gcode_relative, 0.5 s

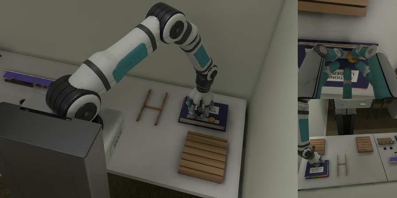R 562 -322 74, 0 0 -100, 76 65 0, 35, tips 0 -25 146, 24 -8 146, 15 20 146, -15 21 147, -24 -8 147. Base. Camera -487 -351 1135, 70 18 -69, 27 -96 2

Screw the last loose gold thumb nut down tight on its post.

G91 G1 X-0.5 Y12.7 Z-13.1 A-0.2 B-0.5 C57.0 S34.5
